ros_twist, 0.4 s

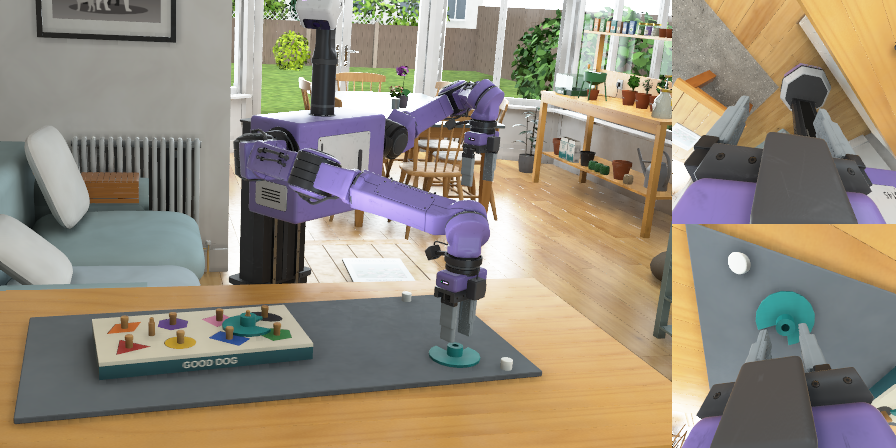R 672 -288 64, 0 0 -100, -11 -99 0, 42. L 350 280 228, 0 0 -100, 0 -100 0, 94. Base. Camera 1431 -1553 658, -62 74 -26, 75 66 5

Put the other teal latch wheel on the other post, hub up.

right_twist: {linear: {x: 0.002, y: -0.004, z: -0.057}, angular: {x: 0.00, y: 0.00, z: 0.00}}
right_gripper: {position: 0.042}
left_twist: {linear: {x: 0.000, y: 0.000, z: 0.000}, angular: {x: 0.00, y: 0.00, z: 0.00}}
left_gripper: {position: 0.094}
cmd_vel: {linear: {x: 0.000, y: 0.000}, angular: {z: 0.000}}
